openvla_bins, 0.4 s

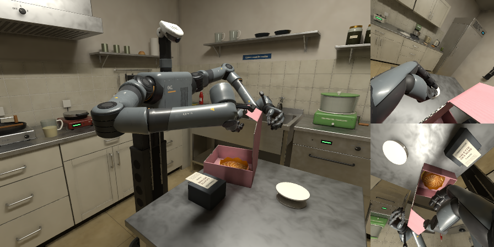R 230 -21 779, 66 -19 73, -24 87 44, 38, tips 17 20 124, 26 74 125, 6 74 125, -15 74 121. L 427 -2 955, -59 60 -54, -75 -17 63, 0, tips 16 -41 123, 24 -53 125, 6 -55 125, -13 -53 122. Base. Camera 512, -1 -97 -26

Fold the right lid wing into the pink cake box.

122 142 79 166 123 198 111 128 128 128 128 128 128 128 128 128 128 128 128 153 128 139 126 142 135 126 128 146 128 130 111 127 128 112 127 127 111 127 128 128 128
